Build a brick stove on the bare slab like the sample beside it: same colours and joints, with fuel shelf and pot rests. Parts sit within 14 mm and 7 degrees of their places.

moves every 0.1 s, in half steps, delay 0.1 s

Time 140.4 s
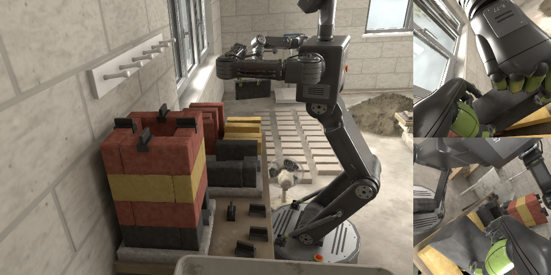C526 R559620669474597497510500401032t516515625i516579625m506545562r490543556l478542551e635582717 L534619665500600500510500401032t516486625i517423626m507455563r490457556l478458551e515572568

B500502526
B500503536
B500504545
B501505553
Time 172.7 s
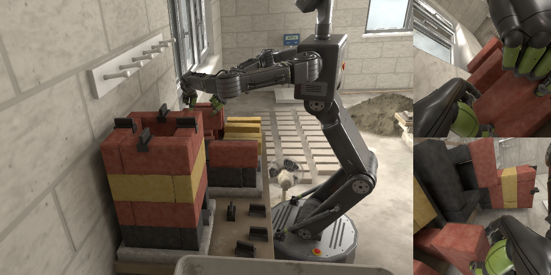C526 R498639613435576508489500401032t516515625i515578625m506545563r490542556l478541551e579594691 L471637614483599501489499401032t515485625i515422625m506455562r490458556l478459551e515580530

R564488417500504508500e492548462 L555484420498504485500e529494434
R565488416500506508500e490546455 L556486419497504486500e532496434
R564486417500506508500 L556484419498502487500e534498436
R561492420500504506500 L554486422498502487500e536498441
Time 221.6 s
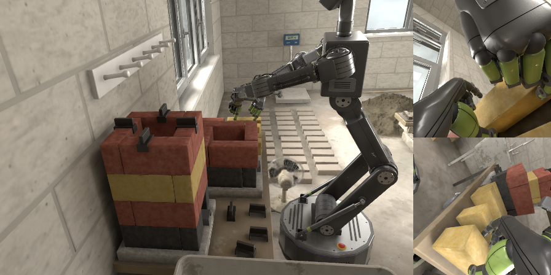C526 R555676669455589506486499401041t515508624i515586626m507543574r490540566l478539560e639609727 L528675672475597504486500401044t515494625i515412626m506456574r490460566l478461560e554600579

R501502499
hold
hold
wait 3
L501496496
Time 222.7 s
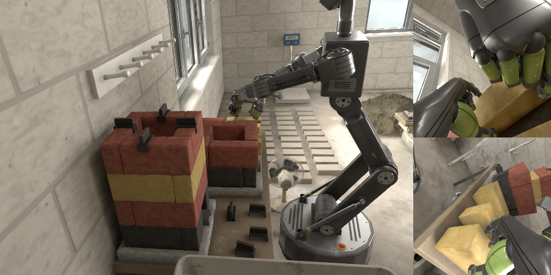C526 R555678669455589506486499401041t515508624i515586626m507543574r490540566l478539560e639610726 L528677672474597504486500401044t515494625i515412626m506456574r490460566l478461560e554601580

Rt500505500i500496500 Lt500497500i500504500
hold
Ri500496500 Lt500497500i500504500
Rt500504500i500496500 Lt500497500i500504500
Ri500501500 Lt500497500i500504500
Rt500503500i500501500 Lt500497500i500504500
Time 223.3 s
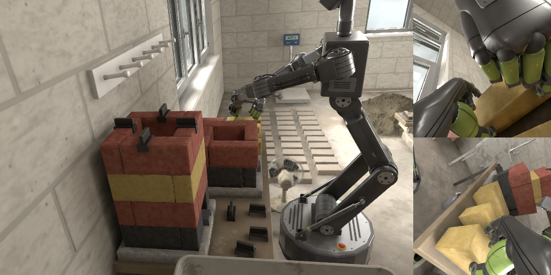C526 R555678669455589506486499401034t515513624i515582626m507543574r490540566l478539560e639610726 L528677672474597504486500401039t515490625i515417626m506456574r490460566l478461560e554601580

Rt500504500i500495500l501500499 Lt500497500i500505500
Rt501515498i501482498m500500497r500500498l501501498 Lt500497500i500500499
Rt502526494i502472494r500500497l501500497 Lt500501500i500501500
Rt502529493i503470493m500500497 Lt500490499i501512499m500500499r500500498l501500498
Rt503531492i504469492m500500497r500500497l501500497 Lt501478497i502524496m500500497r500500497
Rm500500497r500500497 Lt502470493i503531492l501500497
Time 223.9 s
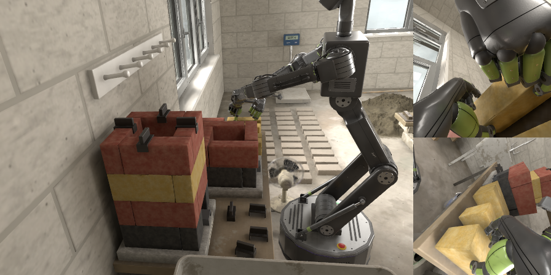C526 R555678669455589506486499401030t515516624i515580625m507543571r490540564l479539557e639610726 L528677672474597504486500401034t515487625i515421626m506456574r490460566l478461560e554601580

R501494499i503469492m500500497l501500497 L501494496m500500497r500500497
R503488497m500500497r500500497l500500498 L501486496t502468492i504531491m500500497r500500497l501500497
R503476497 L500476497m500500497r500500497
R501464496m500500497r500501497l500501498 L501462499t502469493m500500497r500500497l500500498
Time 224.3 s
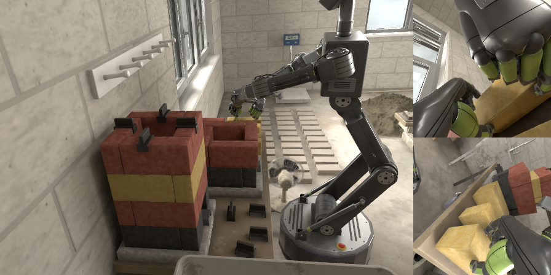C526 R555678669455589506486499401030t515516624i515580625m507544568r490540560l480539554e639610726 L528677672475597503486500401031t515486624i514422625m506456570r490460562l479461556e554600579

R501452496 L501450499i504532491m500500497r500500497l500500498
R504444496t502531492m500500497r500501498 L504442498
R504452496m500501498r499501498l500501499 L504452498t501469492m500500497r500499497l500499498
L503472497
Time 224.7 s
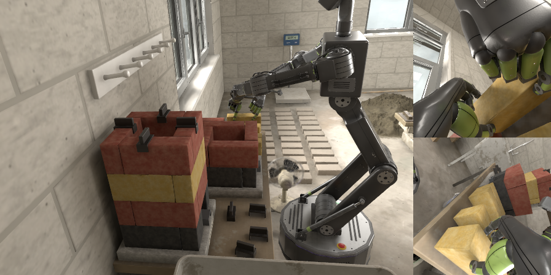C526 R555671669455589506486500401030t515516625i515580625m507544565r491541558l479540552e640607728 L527669672474597503486500401032t516486625i515422625m506456566r490460559l479460554e552596577

R503490497 Lm500500497l500499498
Rm500501499r500501499l500501499
Lm500499498r499499499l500499499
R504482496 L504482498
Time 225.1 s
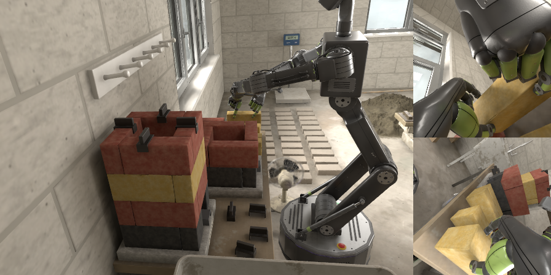C526 R555668669455589506486500401031t515516625i515580625m507545563r490542556l479541551e640606728 L527667672474597503486500401031t516486625i515422625m506456563r490459557l479459552e551594577

R504466496 L506466497
R503446497e495476509 L503444497r500498499
R504426496 L501426496e489462498
R500416494501496501500 L498416490500496500500e488452486
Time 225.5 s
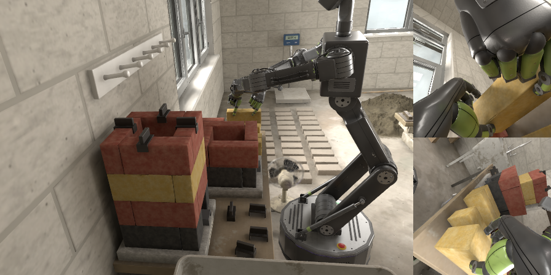C526 R555663669455589506486499401031t515516625i515580625m507545562r490542556l478542551e640603729 L527661672474597503486500401032t516486624i515422625m506455562r490458556l478458551e550591576

R493414493502488504500 L488412481500488497500e488448481
R490422493500480506500 L483418474500480494500e489450479
R487432496500474508500e490490502 L481430471501474493500e491454481
R487442499499472510500e481492496 L482440470501470493500e494460480
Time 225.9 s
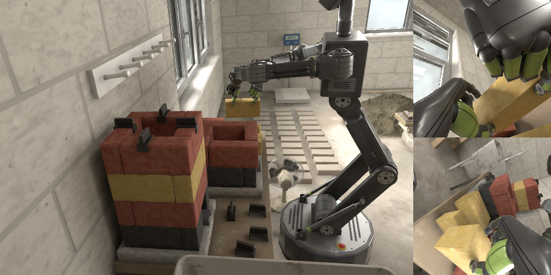C526 R553647669452588502495500400031t515516625i515580625m507545562r490542556l478542551e638597731 L525645669476597501494500400032t516486624i515422625m506455562r490457556l478458551e547580572

R487442499499470510500e477490495 L483440468501470493500e497462483
R487442499499470510500e473490494 L485440469501470493500e498464482
R487442499499472510500e471492493 L486440468501470493500t500469492e499466483
R484442499497472509500e468494490 L486440468501470493500e501468484
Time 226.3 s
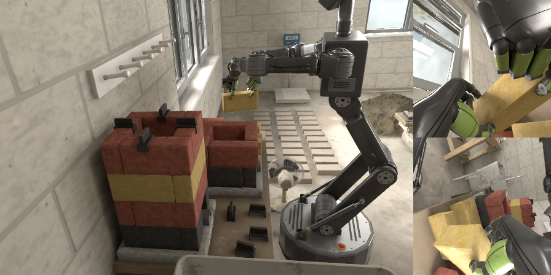C526 R549635669447584490517500402031t516516625i515580625m507545562r490542556l478542551e634595730 L521633663482598497516500401032t516486624i515422625m506455562r490457556l478458551e546571566

R483442501497472509500t500531491r500501500e464494489 L485438469503470494500e499466483
R483442501496470510500e461492486 L485440469503470494500e502468483
R482444499496470510500e460490484 L486442468504470493500e502470483
R483444498497474509500e457488482 L488442469504472493500e504470484
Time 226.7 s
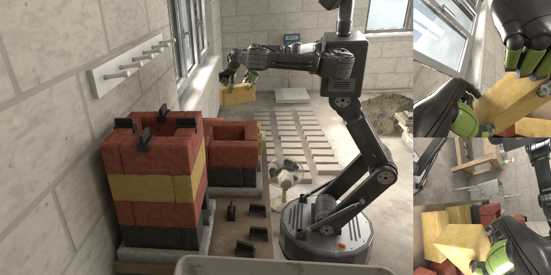C526 R544624669445580476539499408031t516516624i515580625m507545562r490543556l478542551e627594728 L518622657488599495538500407032t516486624i515422625m506455562r490457556l478458551e546564561

R484444496496476507500e457486482 L488442469503474494500e504472487
R488448495497482506500e461486483 L489446474501480496500e504478490
R491456492499490504500e471486487 L489454479501490499500e503484494
R496468493e481488491 L491466486500496500500e503490497
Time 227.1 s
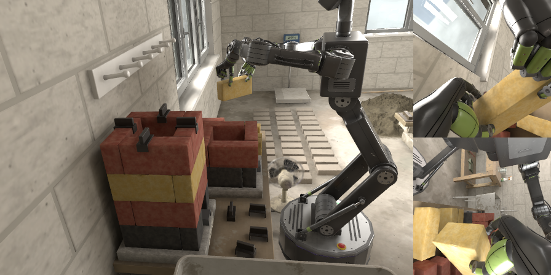C526 R539614668446577465555500416031t516516624i515580625m507545562r490543556l478542551e619591725 L516612651493600495554500416032t515486624i515422625m506455562r490457556l478458551e547558557

R503482497e490494496 Le500498503
Re494498497
hold
hold
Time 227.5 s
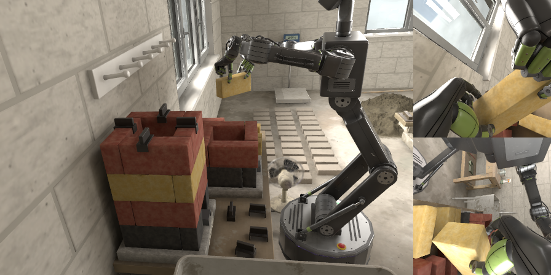C526 R538610667446576463556500417031t516516624i515580625m507545562r490543556l478542551e616590724 L515608650493600495555500417032t515486624i515422625m506455562r490457556l478458551e547556557

R506494497500500500500t499531492 B501501504
B505504514
B509507528
B514511542
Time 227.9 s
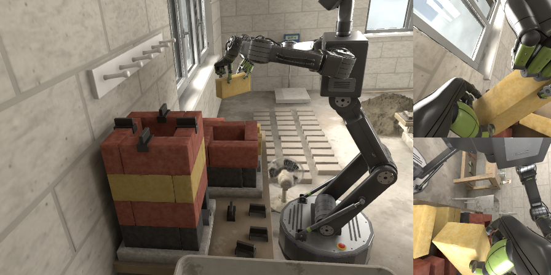C526 R537610665447576462558500418031t516516624i515580625m507545562r490543556l478542551e613590723 L514608648493600495557500418032t515486624i515422625m506455562r490457556l478458551e547556555

B517515554
B520518563
R506492497 L500492492 B522519568
B523519571
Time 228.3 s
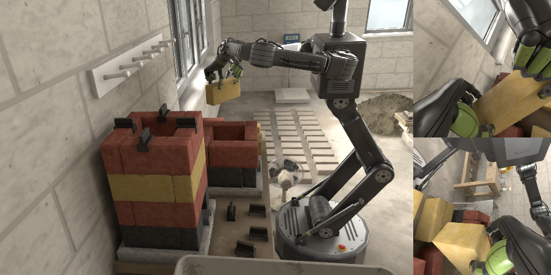C526 R519611642454576455570499428031t516516624i515580625m507545562r490543556l478542551e586590711 L499609622494600494569500428032t515486624i515422625m506455562r490457556l478458551e547556535

B522519571
B521519567
B519517560
B516514551
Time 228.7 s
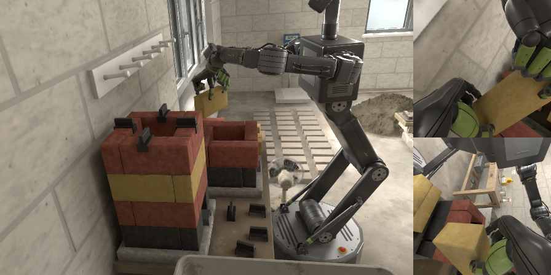C526 R502611607465576446583500445031t516516624i515580625m507545562r490543556l478542551e553590690 L487608583496600493583500444032t515486624i515422625m506455562r490457556l478458551e552556509

Rt498531492i504469492 B512510539
B508507526
B504503511
hold
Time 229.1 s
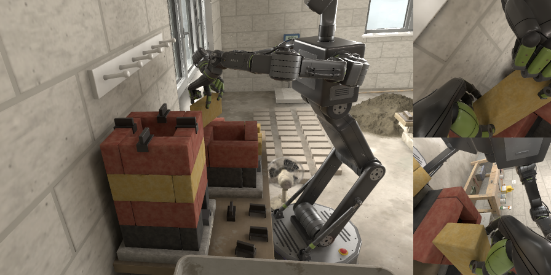C526 R495611585472576442590500456031t515516624i516580626m507545562r490543556l478542551e536590674 L484608559497600493589500455032t515486624i515423625m506455562r490457556l478458551e558556494

hold
hold
hold
hold
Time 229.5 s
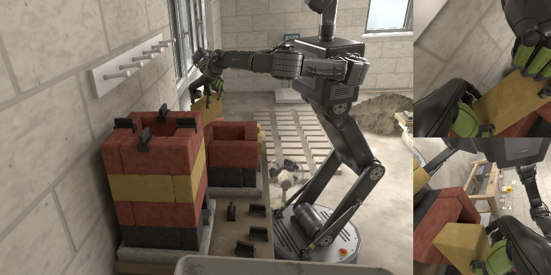C526 R496610586471576442590499456031t515516624i516580626m507545562r490543556l478542551e536590674 L484608560496600493589500455032t516486624i515423625m506455562r490457556l478458551e558556494

hold
hold
hold
hold
